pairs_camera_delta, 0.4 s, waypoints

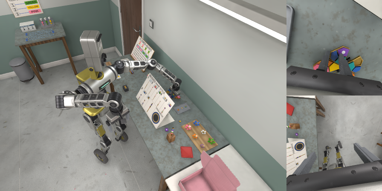R -137 163 985, 0 68 73, -73 50 -46, 110. L 297 10 1738, -8 61 79, -59 -67 46, 26. Base. Camera 1296, 0 -68 -73

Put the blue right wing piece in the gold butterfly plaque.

R: position x=+0 y=+0 z=+0 | L: position x=+0 y=-21 z=-22 rotation rx=+0.0 ry=+1.3 rz=+1.4 | base forward=+0 left=+0 turn_left=+0.0
